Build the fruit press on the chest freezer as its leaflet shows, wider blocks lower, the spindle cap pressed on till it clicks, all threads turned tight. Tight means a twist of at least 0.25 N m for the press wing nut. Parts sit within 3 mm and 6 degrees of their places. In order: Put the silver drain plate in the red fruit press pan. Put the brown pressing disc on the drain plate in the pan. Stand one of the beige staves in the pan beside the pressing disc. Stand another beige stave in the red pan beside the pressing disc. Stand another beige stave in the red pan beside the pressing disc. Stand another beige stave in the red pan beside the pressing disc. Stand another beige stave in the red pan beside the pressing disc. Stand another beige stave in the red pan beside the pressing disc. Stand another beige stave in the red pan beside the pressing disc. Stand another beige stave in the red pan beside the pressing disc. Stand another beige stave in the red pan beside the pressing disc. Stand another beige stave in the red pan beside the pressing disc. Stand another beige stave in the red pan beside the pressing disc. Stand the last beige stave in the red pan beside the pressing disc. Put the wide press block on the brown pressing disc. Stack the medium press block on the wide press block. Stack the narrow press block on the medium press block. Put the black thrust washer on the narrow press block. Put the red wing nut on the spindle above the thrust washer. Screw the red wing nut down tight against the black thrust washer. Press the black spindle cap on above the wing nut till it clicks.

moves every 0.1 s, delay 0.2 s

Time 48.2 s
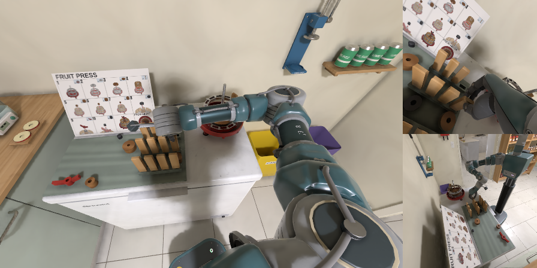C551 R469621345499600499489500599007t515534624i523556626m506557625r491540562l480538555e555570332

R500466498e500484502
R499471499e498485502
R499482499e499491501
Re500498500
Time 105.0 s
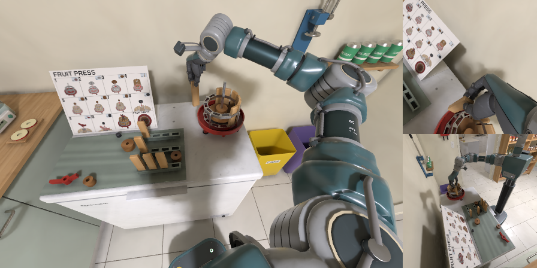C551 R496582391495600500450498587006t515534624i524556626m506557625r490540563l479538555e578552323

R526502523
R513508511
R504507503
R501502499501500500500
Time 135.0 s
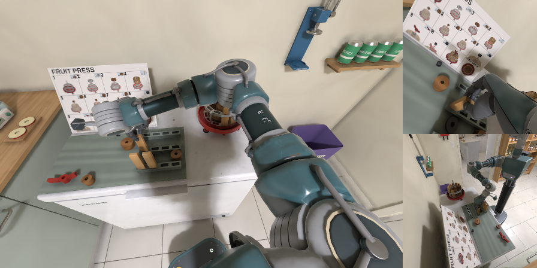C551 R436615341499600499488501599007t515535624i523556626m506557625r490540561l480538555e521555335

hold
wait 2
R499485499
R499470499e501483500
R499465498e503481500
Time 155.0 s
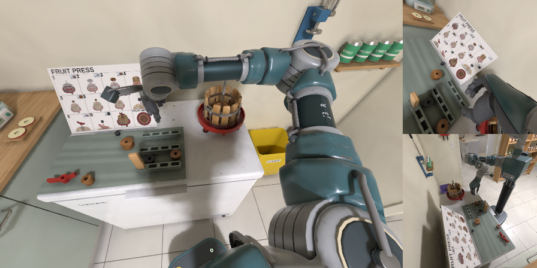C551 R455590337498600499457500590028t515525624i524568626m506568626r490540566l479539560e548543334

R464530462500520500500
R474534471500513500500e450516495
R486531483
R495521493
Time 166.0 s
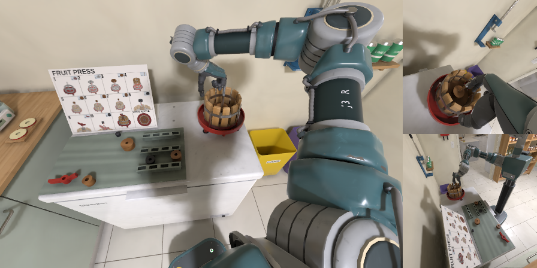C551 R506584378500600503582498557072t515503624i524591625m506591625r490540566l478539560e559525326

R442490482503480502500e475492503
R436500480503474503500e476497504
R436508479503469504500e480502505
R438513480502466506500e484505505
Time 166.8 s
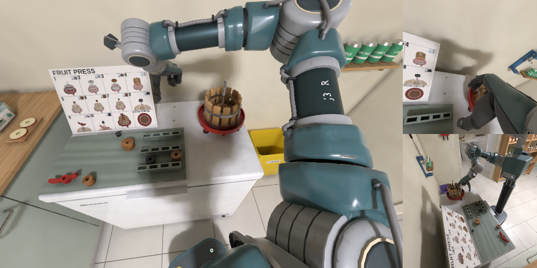C551 R460582364486599504524499597077t515501624i524593625m506592625r490540566l478539560e543525330

R446532484499464507500e486527509
R447537485498465506500e482532509
R450543486498467506500e478535508
R454549487498470506500e474538506
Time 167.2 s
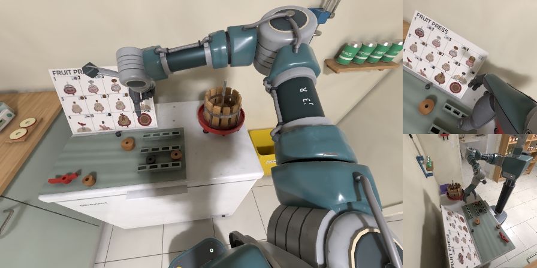C551 R436595356478597493472501596077t515501624i524593625m506592625r490540566l478539560e535535333

R462554490498476505500e475537503
R472557492498484503500
R483551495499491502500
R493540497
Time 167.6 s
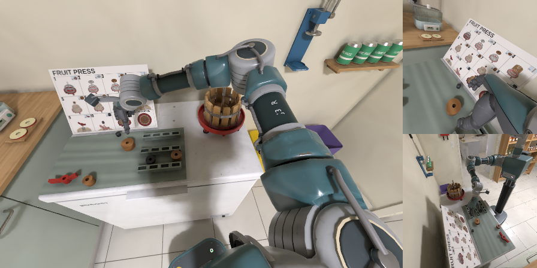C551 R417616351477595480437501577077t515501624i524593625m506592625r490540566l478539560e524550335

R499524499
R500510499
hold
hold
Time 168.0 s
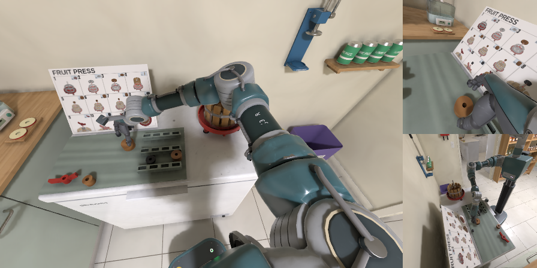C551 R414630350476595478433501574077t515501624i524593625m506592625r490540566l478539560e521558334

R500510499t500503500i500497500m500497500
R500519499t500506500i500495500m500495500e494510499
R501522499i500495500m500495500e495511498
R500517499t500505500i500495500m500495500e497510498
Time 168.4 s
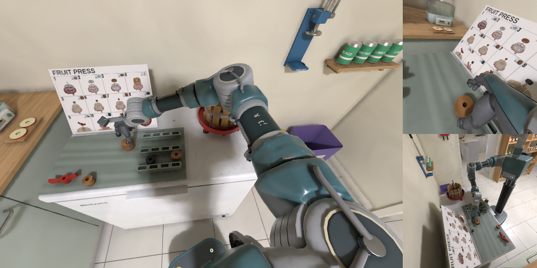C551 R414633350476595478433501574074t515502624i524591625m506591625r490540566l478539560e520560334

R500511498t500505500i500495500m500495500
Rt500505500i500495500m500495500
Rt500505500i500495500m500495500
Rt500505500i500495500m500495500
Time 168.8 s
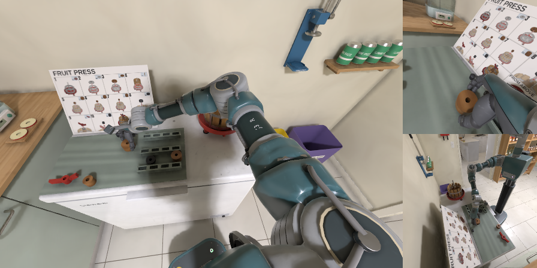C551 R414640350476595478433501574061t515509624i524585625m506585625r490540566l478539560e520563334

Rt500504500i500495500m500495500
Rt500504500i500495500m500495500
Rt500503500i500499500m500499500
Rt501512499i499496500m500496499r500500498l501501498
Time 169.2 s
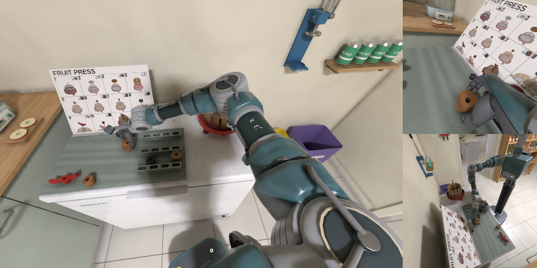C551 R414640350476595478433501574051t515512624i524579625m506579625r490540566l478539560e520563334

Rt501520497i499492499m500493498r500500497
Rt501522496i499490498m500491497l501500497
R500497499t501522496i499488498m500488497r500500497l501500497
R500485499i499488498r500500497
R500472499l500500498
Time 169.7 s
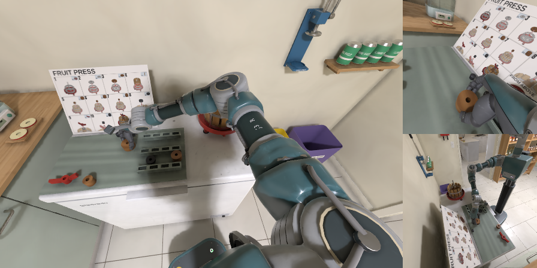C551 R414640350476595478433501574048t515515624i524579625m506579625r490540563l479539557e520563334

R500466499r500500497l500500498
R500471498e502481502
R500482498t501522496m500489498r500501497l500501498e500487501
Re499496500
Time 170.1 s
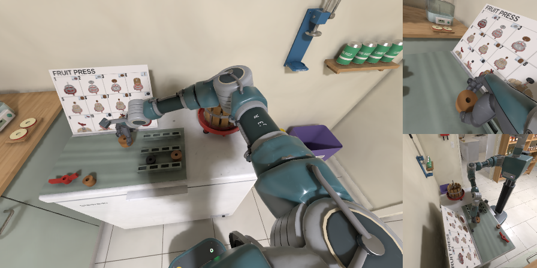C551 R414629350476595478433500574048t515515624i524578625m506578625r490540560l479539554e522556335

hold
Rr500501498l500501498
hold
hold
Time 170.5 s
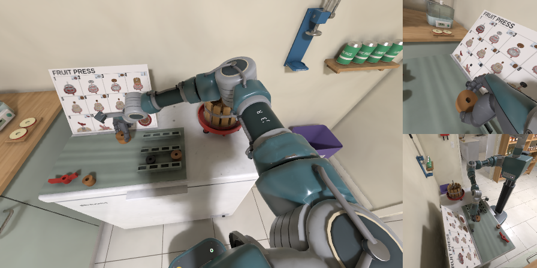C551 R414626350476595478433501574048t515515624i524578625m506578625r490541557l478541552e522554335

R511493503r499502499l500501500
R525486508
R541477513501497500500
R551472516501494500500
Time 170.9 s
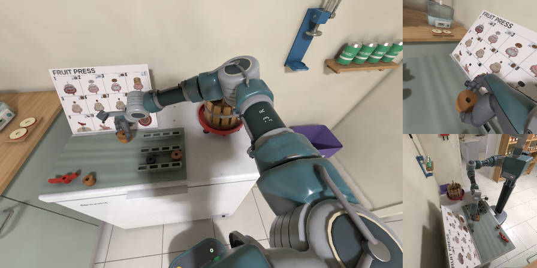C551 R420623352476595478433500574048t515515624i524578625m506578625r490543556l478542551e528553335

R556468519500492500500
R557468519500491499500e552489493
R557467519500490499500
R558467519500489499500
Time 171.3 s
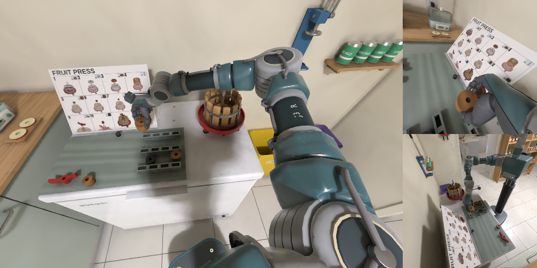C551 R442610360479595477426499567048t515515624i524578625m506578625r490543556l478542551e550547334

R558468519500488499500
R558468520500487499500
R558468520500488499500e528501488
R558468520500488499500e522496489
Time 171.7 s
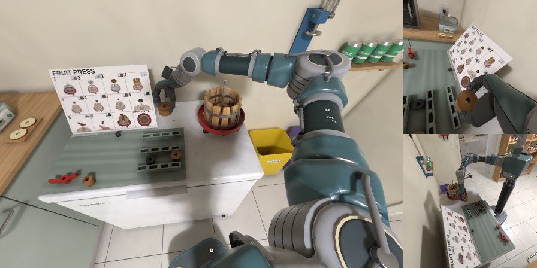C551 R467597370483595475415499553048t515515624i524578625m506578625r490543556l478542551e568548328

R558467519500488499500
R559468520500489500500
R560469520500490500500
R559471520500492499500
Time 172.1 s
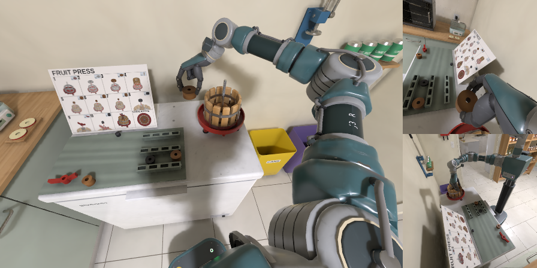C551 R492583379488596473408499538048t515515624i524578625m506578625r490543556l478542551e577547324

R556475518500494499500e499492500
R550481516e497490501
R535492511500498499500e496496502
R520502506
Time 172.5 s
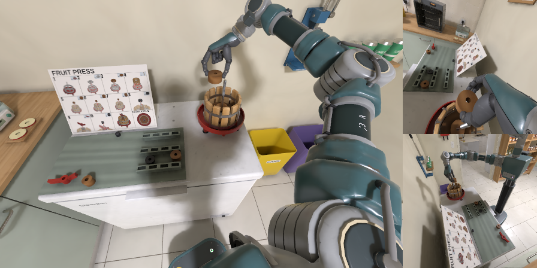C551 R516573387490596473405498530048t515515624i524578625m506578625r490543556l478542551e578544322

R508505501
hold
R499499498
hold
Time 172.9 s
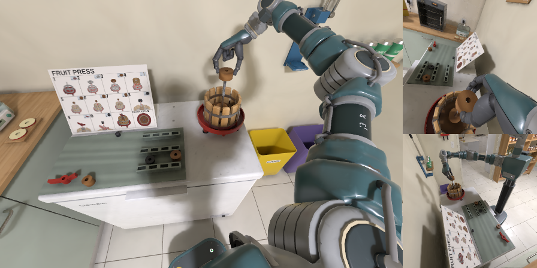C551 R522574389491596473404499529048t515515624i524578625m506578625r490543556l478542551e578545322

hold
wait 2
R499501498
R499503497
R499505497
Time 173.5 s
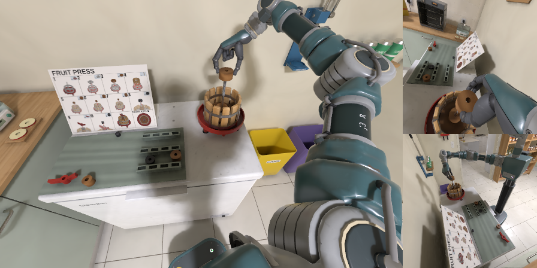C551 R522574389491596473404499529048t515515624i524578625m506578625r490543556l478542551e578545323

R500506498
R500507498
R499508498499500500500
R499517498
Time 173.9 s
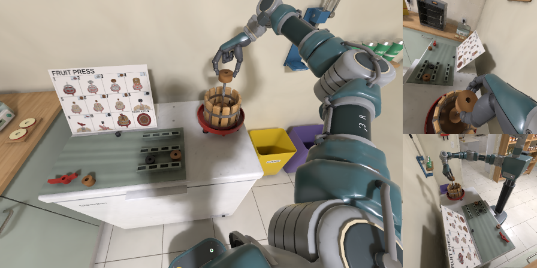C551 R522577389491596473404499529048t515515624i524578625m506578625r490543556l478542551e578546322

R499527499
R500536499
R500540498
R500542497e501513499
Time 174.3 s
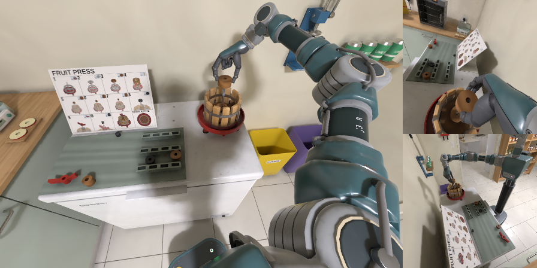C551 R521586389491595472404499529048t515515624i524578625m506578625r490543556l478542551e579550322

R500540498e500511500
R500532498
R499522498
R499511498
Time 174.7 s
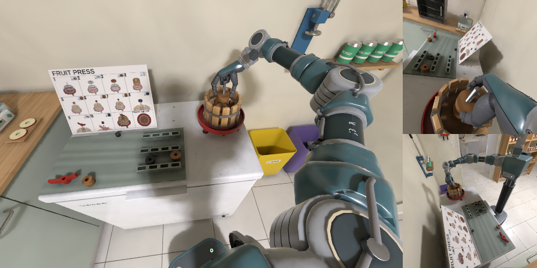C551 R522604389491595472404499529048t515515624i524578625m506578625r490543556l478542551e579555322

hold
hold
Rt502522496
Rt502517497i499491499m500491498
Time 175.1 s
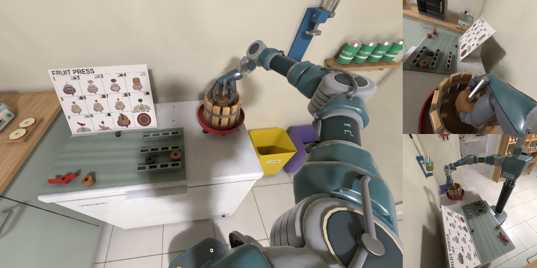C551 R521608389490595472404499529048t515515624i524578625m506578625r490543556l478542551e579556322

Rt500506500i500497500m500497500
R499500498t500499500i500501500m500501500
Ri500501500m500501500
Rt500499500i500502500m500502500
Rt500498500i500502500m500502500
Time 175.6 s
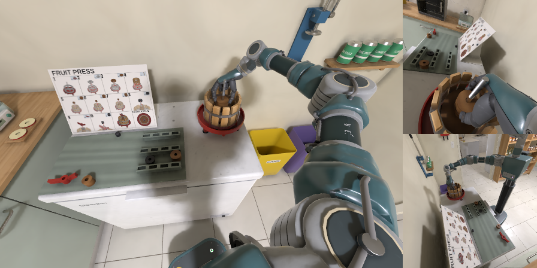C551 R521608389490595472404499530051t515513625i524579625m506579625r490543556l478542551e579556322

R500499499t500494500i500506500m500506500r500499501l500499501
Rt500491500i500509500m500509500r500499502l500500503
Rt500493500r500498506l500499504
Rr500499504l501498506
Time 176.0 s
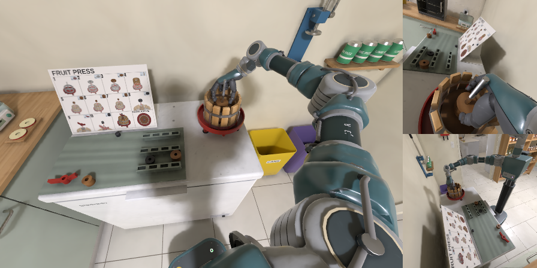C551 R521608389490595472404499529059t515509625i524584625m506584625r490542556l478542552e579556322

R499497498t500501500i500499500m500499500r501497504l501498503
R499485498m500499500r501498504l501500502
R499471497r500499503l500500502
R494456492500499500500l500500502
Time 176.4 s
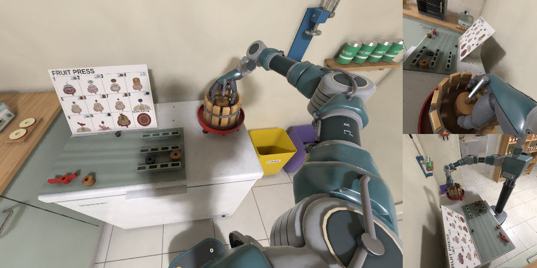C551 R521608389491595472404499529068t515505625i524588625m506589625r490540562l478540557e579556322

R486449484499497500500r500501501
R473456471499494500500r500501501e502483498
R462472460499491500500r500501501l501499501
R455490453498489500500r500500501
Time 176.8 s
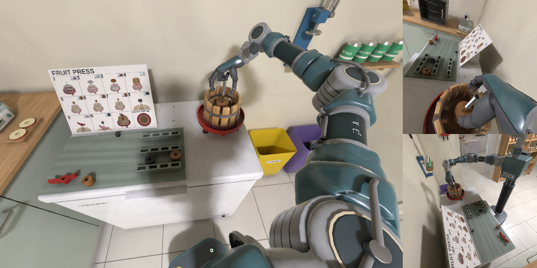C551 R517589385491595471404499526067t515506625i524588625m506588625r490540565l478540559e581549321

R452504450498487500500
R452517451498486501500
R453526452498486501500e489505507
R456534454498487501500
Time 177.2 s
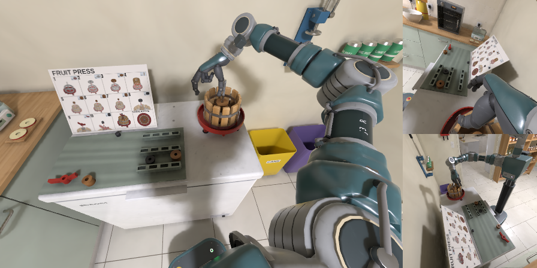C551 R499586365497595469400500509067t515506625i524588625m506588625r490540566l479539560e580550322

R459538457499487501500
R462546461499488501500
R466551465499489501500
R473555472499492500500e478522509
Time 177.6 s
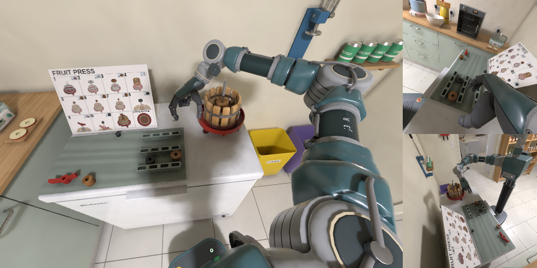C551 R481602347503594467401499489067t515506625i524588625m506588625r490540566l479539560e572555327

R481555479499494500500e480520507
R489545487
R496532494
R499516497
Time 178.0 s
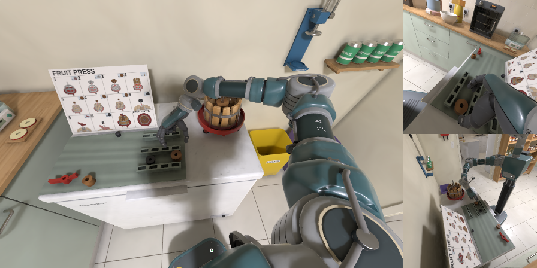C551 R471625336507593465402499478067t515506625i524588625m506588625r490540566l479539560e564563330

hold
hold
R500499499
R500501499t500502500i500497500m500497500
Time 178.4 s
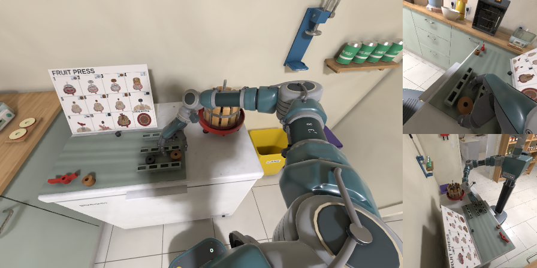C551 R470631335506593465402499479067t515506625i524588625m506588625r490540566l479539560e563566330

R500508500501500500500t500504500i500495500m500495500
R500516500t500504500i500495500m500495500
R500520500t500504500i500495500m500495500
R499518499t500504500i500495500m500495500
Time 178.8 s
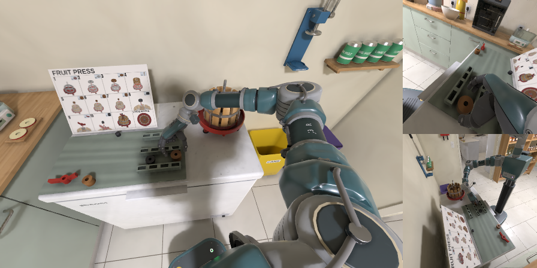C551 R471634336506594466402499479059t515509625i524583625m506584625r490540566l479539560e563567330

R499511498t500504500i500495500m500495500
Rt500504500i500495500m500495500
Rt500504500i500495500m500495500
Rt500504500i500495500m500495500
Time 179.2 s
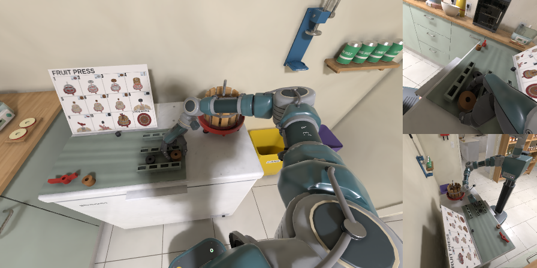C551 R470640336506594466402499479049t515513625i524577625m506578625r490540566l479539560e562570330

R500499499t500504500i500495500m500495500
Rt500504500i500495500m500495500
Rt499500500i499500500m500495500
Rt500504499i499498499m500498499
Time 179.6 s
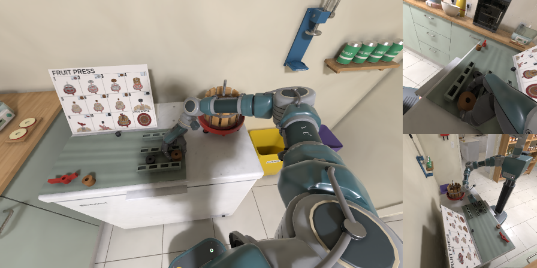C551 R470640336506594466402499479041t515516625i524572626m506572626r490540566l479539560e562570330

Rt501513498i499494499m500495498r500501498l500501498
Rt502522496i499490498m500492497r500500497l500500497
R500497499t502523495i499489498m500490497l501500497
R500484499t501523495i499488497m500489496r500500497l501500497e502490501
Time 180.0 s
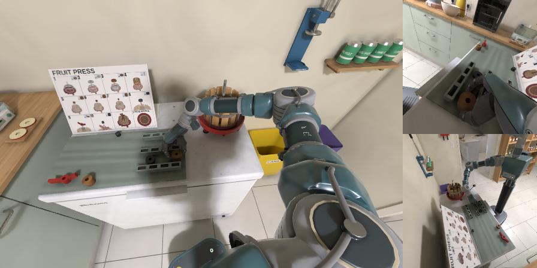C551 R470640336506594466402499479039t515518624i524572625m506571625r490540564l479539558e562570329

R500471499r500500497
R500467499l500500498
R499471499t502522495m500489497r500500497l500500498
R499482499
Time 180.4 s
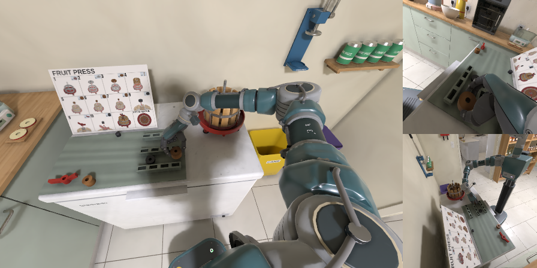C551 R471630336506594466402499479038t515518624i524571625m506571625r491540561l479539555e564565330

Rr500501497l500501498
hold
hold
Rr499501499l500501499
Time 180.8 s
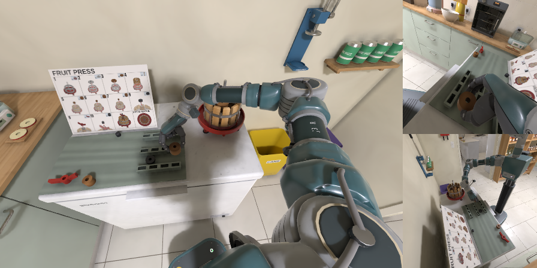C551 R471626336506594466402499479038t515518624i524571625m507571625r491541557l479540552e564564330

R501498500
R507491506
R514482514500502500500t503523495r500501499l500501499
R524471524500505500500e517487494
R532463532501508500500e521483492
R536459536501511500500e524484489
